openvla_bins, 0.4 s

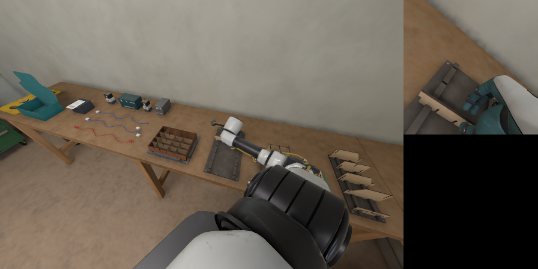R 172 15 862, 1 69 73, 30 -70 65, 18, tips 15 30 125, 24 63 126, 6 63 125, -10 40 66, -21 39 60. Base. Head -42 46. Camera 704, 0 -69 -73

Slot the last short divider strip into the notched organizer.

128 135 136 128 128 128 7 128 132 128 128 121 128 128 123 128 128 128 128 128 128 128 128 128 128 128 128
